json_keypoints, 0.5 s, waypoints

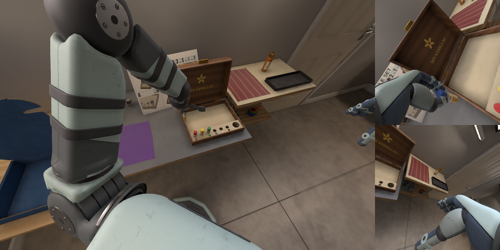R 458 -278 383, -1 0 -100, 100 0 -1, 81, tips 13 -10 103, 18 89 104, 3 90 105, -11 90 102. L 500 212 162, -1 0 -100, -93 -36 1, 10, tips 13 -27 104, 20 -49 106, 5 -50 105, -9 -36 47. Base. Head 24 55. Camera 120 29 649, 52 23 -82, 41 -91 0
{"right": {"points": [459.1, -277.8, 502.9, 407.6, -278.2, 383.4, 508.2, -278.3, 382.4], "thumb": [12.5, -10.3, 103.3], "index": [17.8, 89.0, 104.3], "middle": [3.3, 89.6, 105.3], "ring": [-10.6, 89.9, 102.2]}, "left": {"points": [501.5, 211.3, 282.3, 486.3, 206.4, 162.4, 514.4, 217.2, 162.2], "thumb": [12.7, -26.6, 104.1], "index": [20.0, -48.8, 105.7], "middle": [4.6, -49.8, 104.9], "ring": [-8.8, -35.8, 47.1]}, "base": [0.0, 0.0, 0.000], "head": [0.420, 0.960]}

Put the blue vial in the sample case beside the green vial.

{"right": {"points": [458.8, -279.1, 502.6, 407.4, -279.5, 383.0, 508.0, -279.6, 382.1]}, "left": {"points": [538.0, 59.8, 265.4, 527.0, 58.1, 145.5, 546.7, 61.5, 145.3], "thumb": [13.9, -42.8, 98.2], "index": [18.2, -39.7, 102.5], "middle": [4.4, -41.8, 101.3], "ring": [-8.8, -35.8, 47.0]}, "base": [0.0, -0.1, 0.000]}
